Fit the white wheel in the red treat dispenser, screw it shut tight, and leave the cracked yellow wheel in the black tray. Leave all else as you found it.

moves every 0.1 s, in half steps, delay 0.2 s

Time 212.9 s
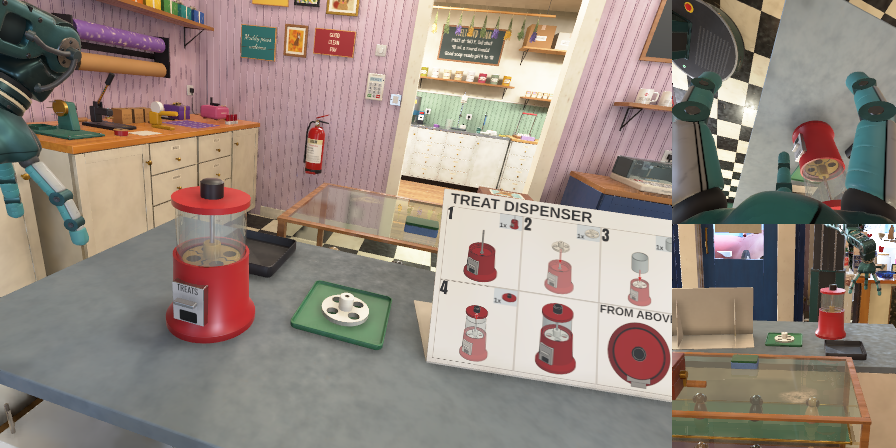C520 R401551357500600500542500591148t500416653i573542653m427542653e412473310

hold
R507494510502510499500t500506500i495497500m505497500
R518484525505524497500t500512500i490494500m510494500
R532474536508538494500t500511500i490494500m510494500
R543466539508548494500t500509500i491495500m509495500
R550460540508556494500t500506500i491495500m509495500e533520500
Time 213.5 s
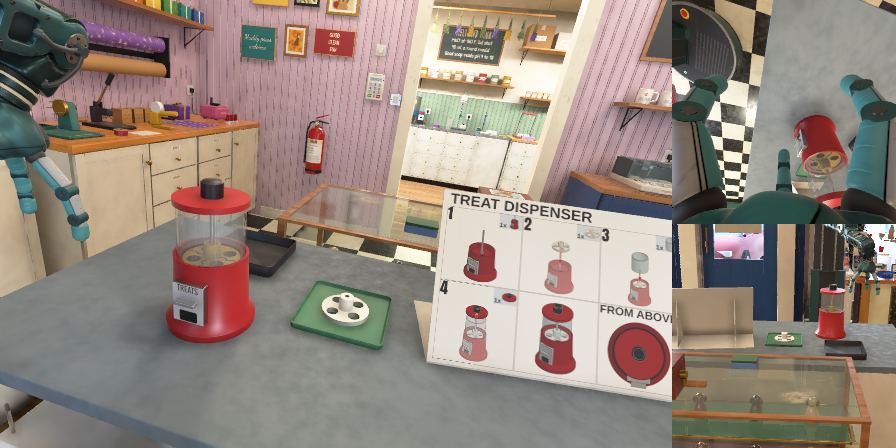C520 R404548361502600503555496584130t500426653i564537653m436537653e415473310

R557456537506562495500t500505500i491495500m509495500e536544492
R560454529505564496500t500505500i491495500m509495500
R560452520503566496500t500507500i491495500m509495500
R560452514503566496500t500508500i491495500m509495500
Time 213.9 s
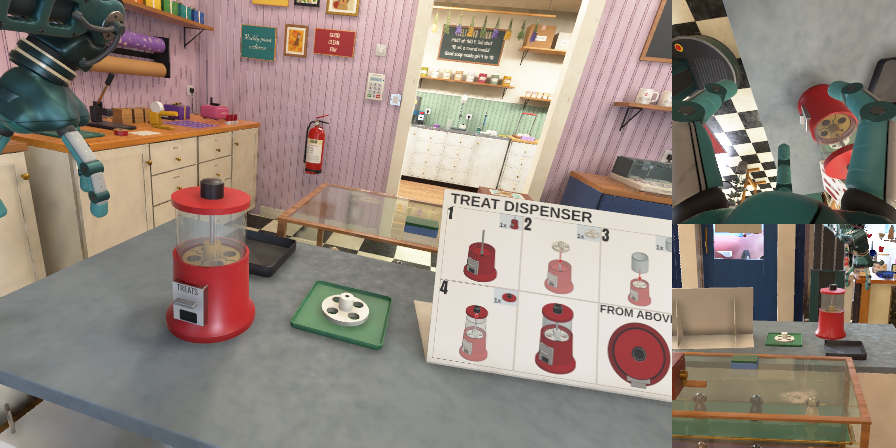C520 R416539368508600505584491553110t500434653i553531653m447531653e422478309

R557456504499566498500t500508500i490494500m510494500
R557458499500566500500t500508500i490494500m510494500
R554462492499568503500t500508500i490494500m510494500
R549466488497568504500t500508500i490494500m510494500
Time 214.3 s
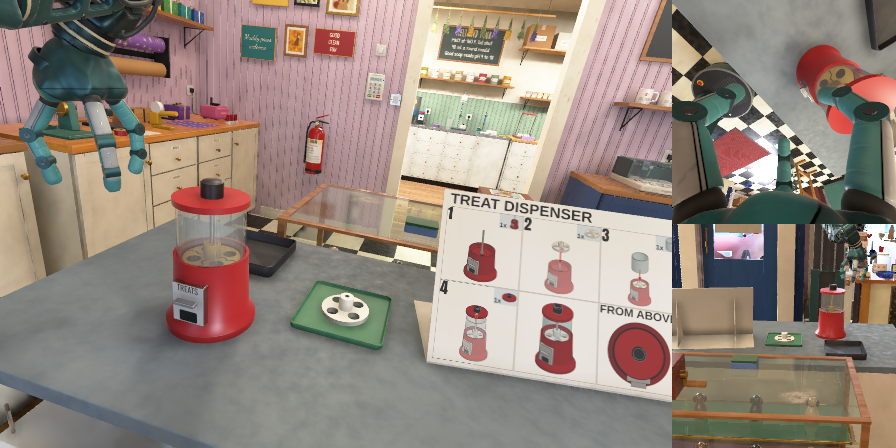C520 R428530370511599501599489510086t500444653i542524653m458524653e429483307

R546468485495566504500t500509500i489494500m511494500
R543472484497566504500t500512500i494496500m506497500
R542480480497566504500t500512500i495497500m505497500
R539484479498566505500t500513500i496498500m504498500
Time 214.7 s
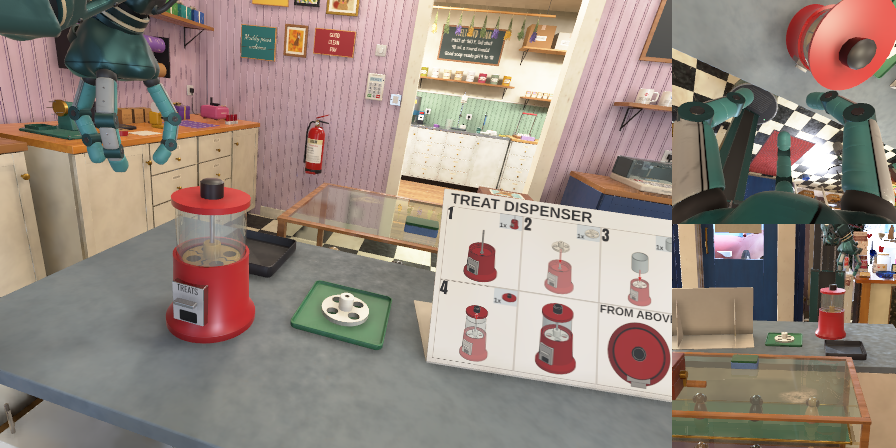C520 R437523367507600494593492463061t500455653i531518653m469518653e436489304

R536490483498566505500t500505498i491495497m509495497
R537496485498568505500t500502500i498499500m502499500
R536500487500566504500t500502499i498499499m502499499
R537506489502566504500t500512497i490494496m510494496
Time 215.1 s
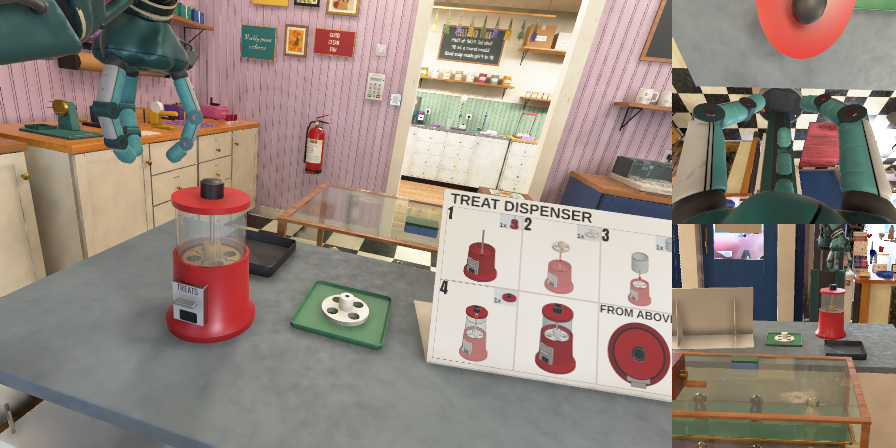C520 R444521364501600492570494429045t500465652i525514652m475514652e439494301

R539512493503566501500t500503500i502501500m498501500
R544518495504566498500
R549522497506564495500
R550524498507558492500m497502501
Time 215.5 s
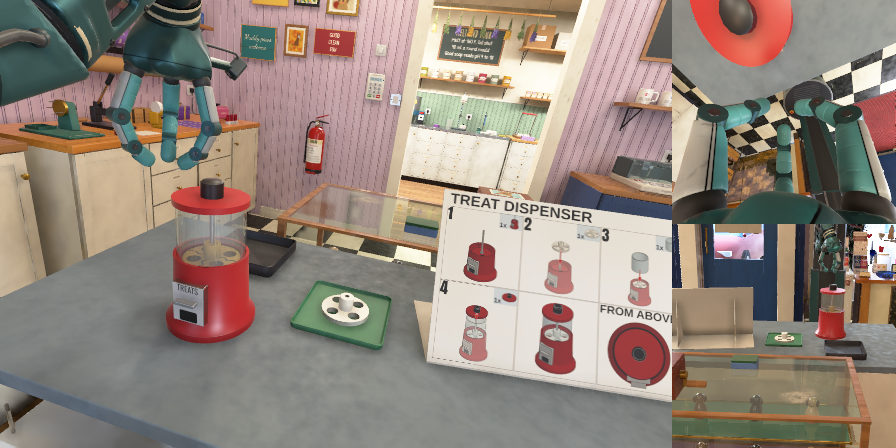C520 R453523362495600495525496403040t500470652i524514651m476514651e442502296

R543522497505546491500
R532516498503530492500
R514508498502514495500
R504502500
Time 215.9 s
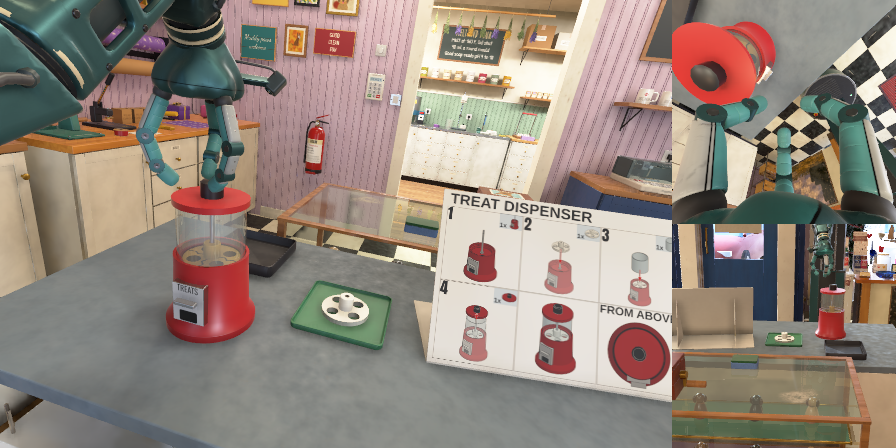C520 R462527362499600500491500400045t500469652i527515652m473515652e442507293

R500500500499500498500
hold
hold
B503500502
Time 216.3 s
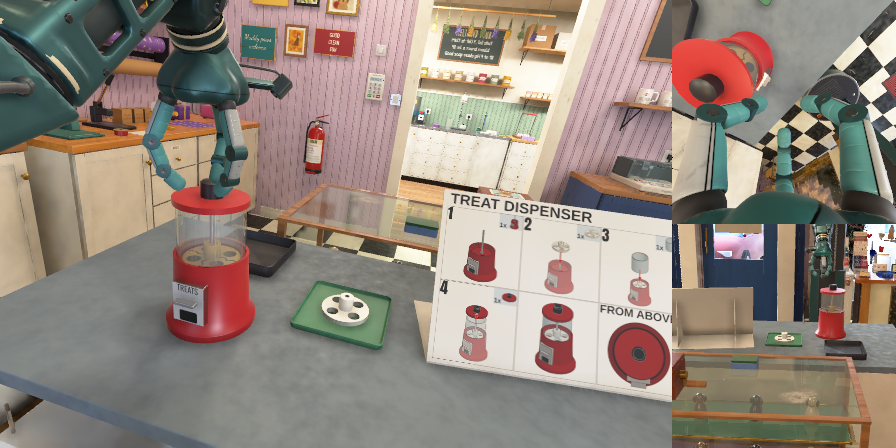C520 R462528362500600500489500401045t500469652i527515652m473515652e442507293

B513500507
B529500516
B544501524
R502508514 B551501529
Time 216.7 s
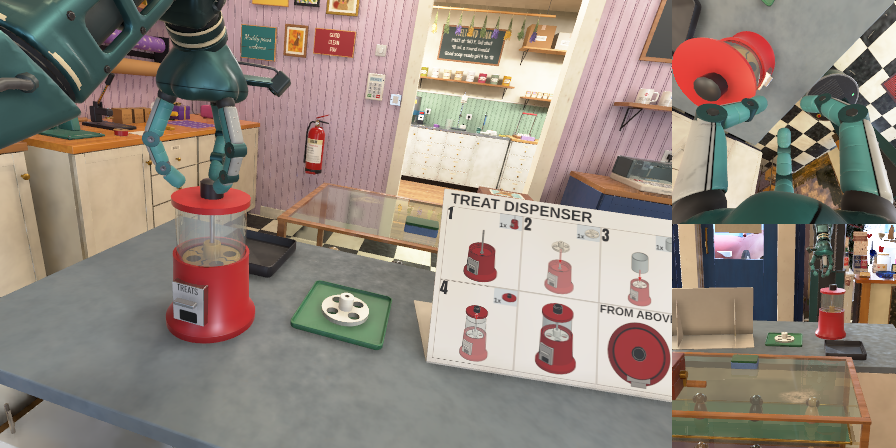C520 R461527365500600501491501400045t500469652i527515652m473515652e442507298

B548501527
B537501521
B520500512
R496488482
